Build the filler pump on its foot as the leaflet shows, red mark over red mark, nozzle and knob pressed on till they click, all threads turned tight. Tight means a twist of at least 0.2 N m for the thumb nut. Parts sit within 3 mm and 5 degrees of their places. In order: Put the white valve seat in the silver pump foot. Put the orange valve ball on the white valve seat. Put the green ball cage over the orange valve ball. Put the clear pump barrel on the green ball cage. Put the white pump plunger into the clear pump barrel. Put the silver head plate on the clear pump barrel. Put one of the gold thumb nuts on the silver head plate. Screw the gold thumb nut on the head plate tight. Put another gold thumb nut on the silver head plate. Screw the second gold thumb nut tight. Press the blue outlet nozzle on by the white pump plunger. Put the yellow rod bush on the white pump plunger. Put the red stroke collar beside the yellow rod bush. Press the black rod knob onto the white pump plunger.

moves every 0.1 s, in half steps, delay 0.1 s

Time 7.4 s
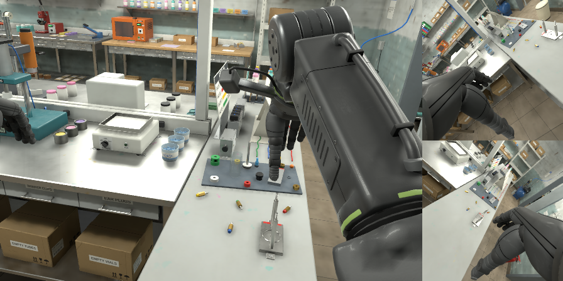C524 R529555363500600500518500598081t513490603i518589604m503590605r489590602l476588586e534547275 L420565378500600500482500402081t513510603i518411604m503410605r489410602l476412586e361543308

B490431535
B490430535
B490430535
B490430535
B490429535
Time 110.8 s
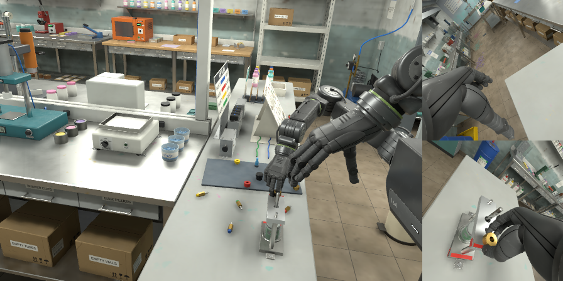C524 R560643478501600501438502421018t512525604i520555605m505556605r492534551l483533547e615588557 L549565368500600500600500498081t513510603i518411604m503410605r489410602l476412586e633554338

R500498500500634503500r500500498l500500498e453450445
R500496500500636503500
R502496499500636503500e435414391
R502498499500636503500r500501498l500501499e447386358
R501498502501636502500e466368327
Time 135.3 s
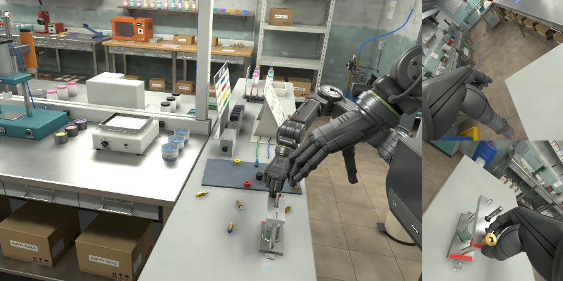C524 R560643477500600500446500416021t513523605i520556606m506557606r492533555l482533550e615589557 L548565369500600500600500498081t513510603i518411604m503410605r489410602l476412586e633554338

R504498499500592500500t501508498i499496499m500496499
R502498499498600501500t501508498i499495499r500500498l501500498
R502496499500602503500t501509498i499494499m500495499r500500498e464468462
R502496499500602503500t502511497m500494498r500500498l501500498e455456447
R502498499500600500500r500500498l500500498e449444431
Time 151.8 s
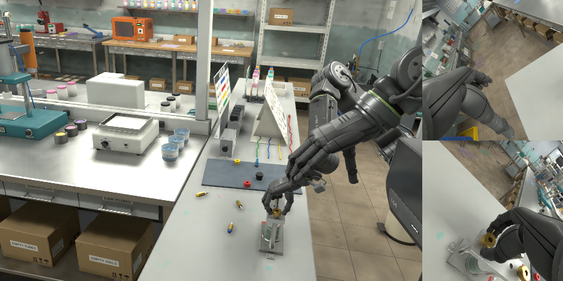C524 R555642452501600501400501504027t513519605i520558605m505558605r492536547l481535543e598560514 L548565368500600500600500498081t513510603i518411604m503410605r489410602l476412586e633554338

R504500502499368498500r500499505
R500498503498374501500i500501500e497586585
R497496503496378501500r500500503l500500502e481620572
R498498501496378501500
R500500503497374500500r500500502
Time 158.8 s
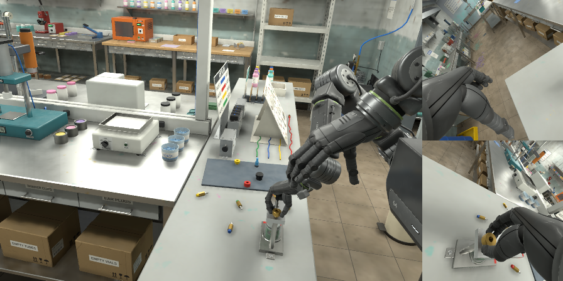C524 R555643452500600500430500572019t513524604i520555605m505554604r492534548l482535543e597558494 L549565368500600500600500498081t513510603i518411604m503410605r489410602l476412586e633554338

R501496502500554500500
hold
hold
R503498503
R503498503497498500500t502511497i499497499m500498499r500501500
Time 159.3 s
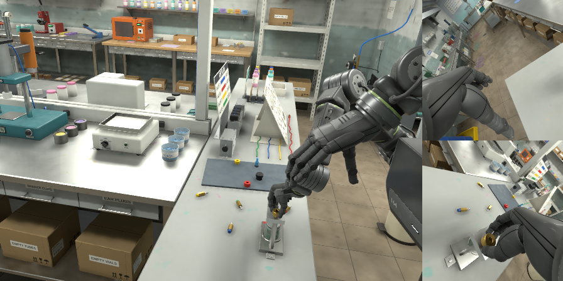C524 R555642452500600501468499595019t512523604i520555605m506555604r491535547l482535543e598558483 L549565368500600500600500498081t513510603i518411604m503410605r489410602l476412586e633554338

R503500503497486500500t501504499i500499500m500499500
R503500503499470498500t500499500i500501500m500501500r500499500e494502528
R503500503499436498500t500499500i500501500r500499500
R503500503499400498500t499498500i500502500m500502500
R503500503499374498500t499498500i500503500m500503500e505492601
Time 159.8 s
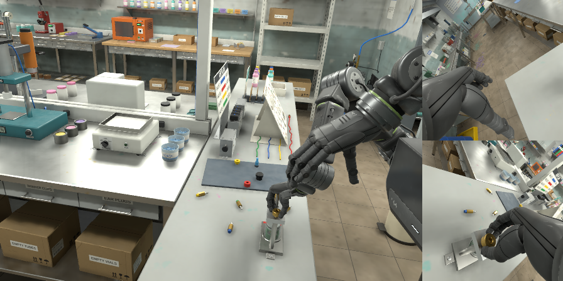C524 R555643452500600501446499584022t513521605i520556605m506555604r491535547l482535543e597558486 L549565368500600500600500498081t513510603i518411604m503410605r489410602l476412586e633554338

R504500502499364498500t499498500i500503500e494520636
R504498502499362498500
R503498500497362500500t500499500m500501500r500500501l500500501
R503498500497362500500i500501500m500501500r500499503l500499502
R506500501498362501500t501500500r500499506l500498505e511560625
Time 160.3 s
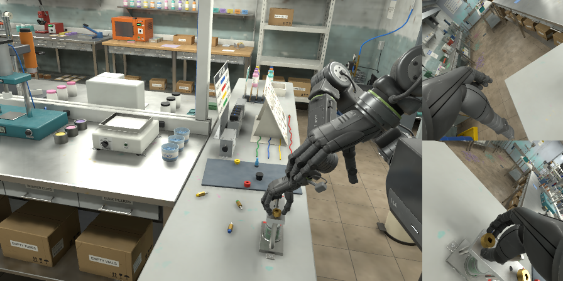C524 R555643452501600501400501508027t512519605i520559605m506558605r491535547l482535543e598560513 L548565369500600500600500498081t513510603i518411604m503410605r489410602l476412586e633554338

R504500502498368501500m500501501l500499503
R503498503498376501500l500500502e502568583
R500498500496380501500r500500502l501500501e487602573
R500496500496380501500r500500502e471638559
R498498501496376498500l500500501
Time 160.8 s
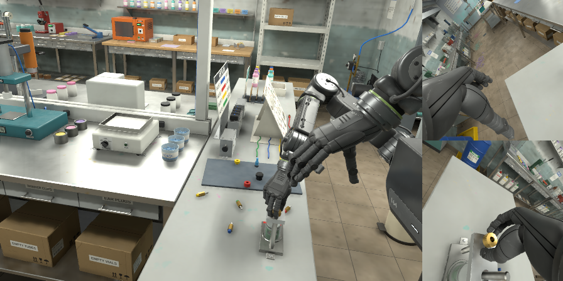C524 R555643452500600502445502416029t513519605i520560605m506560606r491533553l482533547e599574534 L549565368500600500600500498081t513510603i518411604m503410605r489410602l476412586e633554338

R498498504496370498500l500500501
R501498502496364498500t500505500i500496500m500495500r500500501l500500503e451584458
R503498500496362498500t500506500i500495500m500494500e446556430
R504498499496382498500m500499500e454520424
R504498499497442500500i500499500m500498499
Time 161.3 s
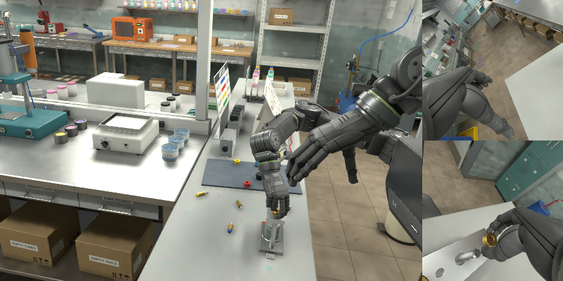C524 R555643452500600501541501409022t513523605i520557605m506557606r492533555l482533550e589597532 L548565368500600500600500498081t513510603i518411604m503410605r489410602l476412586e633554338

R504500502500510500500t500506498i499499499m500497498r500501499l500500499
R503498503501574502500t500508497i499498499m500495498r500500497l501500498
R503498503501610502500t500504498i500500499m500498499
R503498503498630501500t502505499i500497500m500495499r500500498l501500498e552440558
R503498500497632503500t502506499i500496499r500500498l500500498
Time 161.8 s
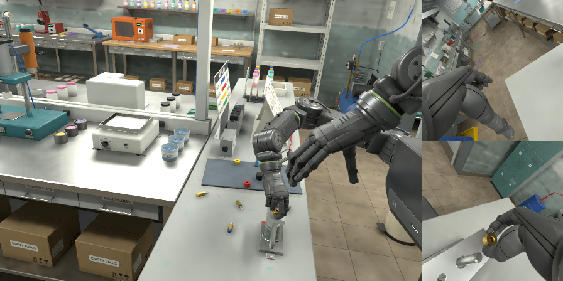C524 R555643452500600502514502401020t512524604i520557605m506557605r492534553l482533548e590594533 L549565368500600500600500498081t513510603i518411604m503410605r489410602l476412586e633554338

R503496500497626503500t502507499i499495499m499493498r500500498l500500498
R503496500496618501500t501508498i499494499m499493498r500500498l500500498
R504498502497616500500t501510498r500500498l500500498e513432472
R504498502498620501500t501511497i499494499r500500498
R503498500498626501500t501510497r500501498l500501498
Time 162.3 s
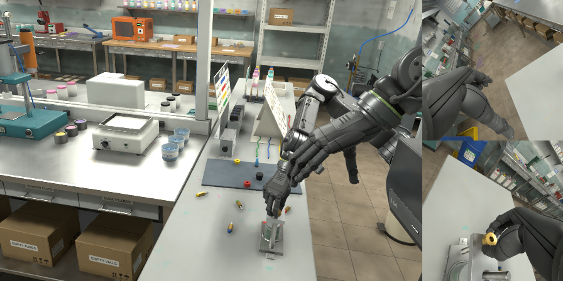C524 R555643452501600501428502430018t513525604i520556605m505556605r492533550l482533546e599575535 L549565368500600500600500498081t513510603i518411604m503410605r489410602l476412586e633554338

R501496502498632504500i499493498m500493497r500501498
R500496500500634503500e473458390
R501498502500636503500e486438362
R501498502501636502500e501434348
R503498503501636502500i499495499m500495499r500501499l500501499e516438338
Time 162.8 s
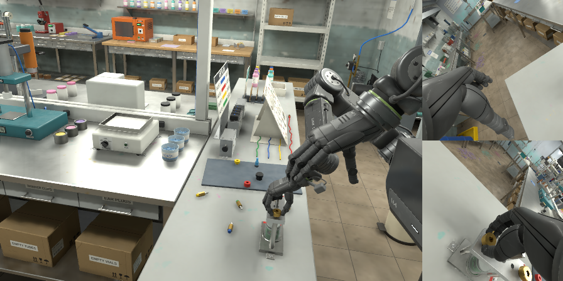C524 R555643452501600500403501523018t513524604i520555605m505554605r492534548l482534544e594566516 L548565368500600500600500498081t513510603i518411604m503410605r489410602l476412586e633554338

R503496503501636502500e521458344
R501496504501636502500e513484366
R501496502500606503500e506500403
R501496502498560501500
R503496503500522500500
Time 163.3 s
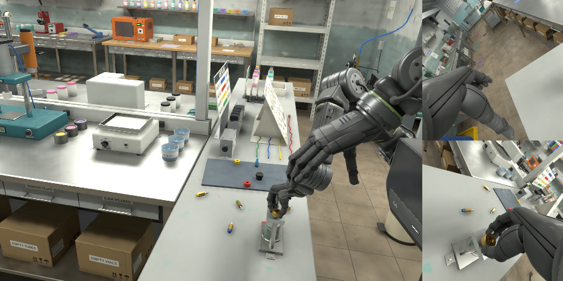C524 R555643452500600500463500593018t512523604i520554605m505554605r492535547l482535543e597558486 L548565368500600500600500498081t513510603i518411604m503410605r489410602l476412586e633554338

Rt502510498i499497499m500496498r499501500
R503498503500500500500t502512497i499496499
Rt502513497
Rt502512497
R503498503500490500500t501506499i499498499m500498499
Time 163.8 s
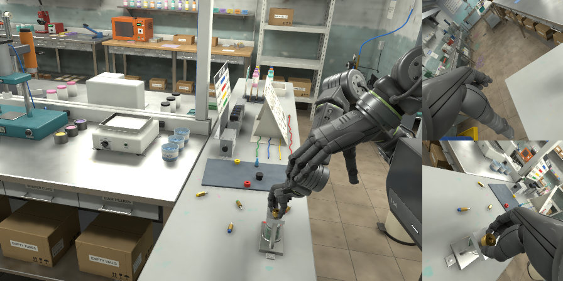C524 R555643452500600500468500595019t513523604i520554605m505554605r491536547l482535543e597558483 L549565368500600500600500498081t513510603i518411604m503410605r489410602l476412586e633554338

R503500503500474500500t500499500i500500499m500499500e496502521
R503498503500442500500t500499500i500501500m500501500
R503498503500406500500t500498500i500502500m500502500
R503498503500380500500t499498500i500503501m500503500e507490592
R504500502500368500500t499497500i500504500m500504500e494514626
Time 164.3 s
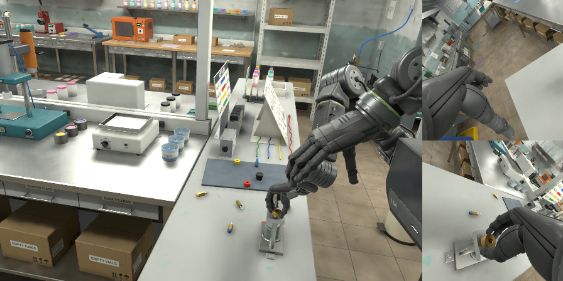C524 R555643452500600500433500575023t513520605i520556605m505555605r491536547l482535543e598557489 L548565368500600500600500498081t513510603i518411604m503410605r489410602l476412586e633554338

R504500502499364498500e490536647
R503500503499364498500t500499500m500503500r500498502l501499502
R503500503498362501500r501498503l501498503e511542632
R503498500498362501500r501498506l501498505e515550621
R504498502498368501500e511560606
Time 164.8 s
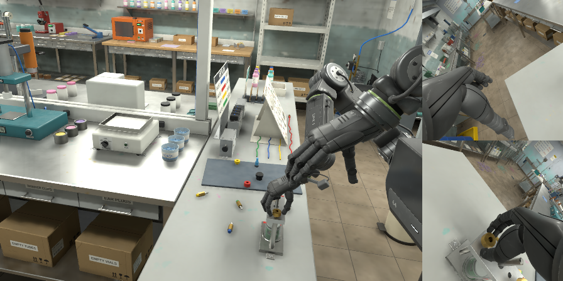C524 R555643452501600501402501481029t513518605i520559605m505560605r492534550l482534545e598562518 L548565368500600500600500498081t513510603i518411604m503410605r489410602l476412586e633554338

R503500503497376500500l500500503
R500500503497382500500r500500502l500500502e491590572
R497498500497382500500e474630560
R498498501497378500500r500500502l500500501
R500500503496370498500l500500501
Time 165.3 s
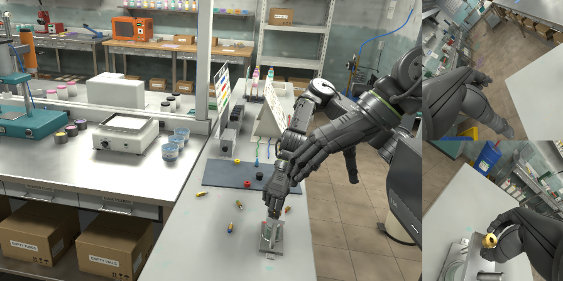C524 R555643452500600502458502409029t513519605i520560605m505560605r492534554l482533549e598579536 L549565368500600500600500498081t513510603i518411604m503410605r489410602l476412586e633554338

R503500503496366498500t500504500i500498500m500497500
R504500499497362497500t500506500i500496500m500495500e447562435
R504498499499372498500t500506500m500495500e450524419
R503498497499428498500t500502499i499500500m500499499
R503498500497496500500t500505498i499500499m500498498r500500499l500500499e499488496
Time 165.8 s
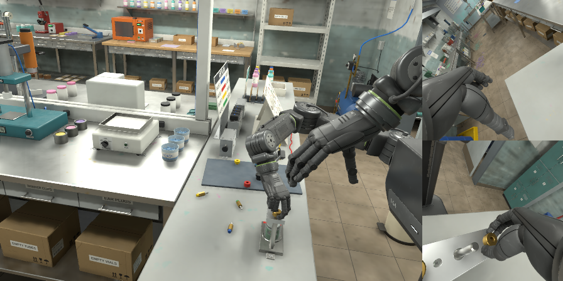C524 R555643452500600501553501415021t513523605i520557605m505557606r492534555l482533550e588598529 L548565368500600500600500498081t513510603i518411604m503410605r489410602l476412586e633554338

R504500502500564500500t500510497i499498499m500497498r500500497l500500498e524482540
R504498505501606502500t500507498m500498499l501500498
R504496502500628503500t501505499i500499500m500498500l501500498
R503496500498634501500i500498500m500497499r500500498l501500498e551422541
R503496500496628501500t502505499i500497500m500495499r500500498
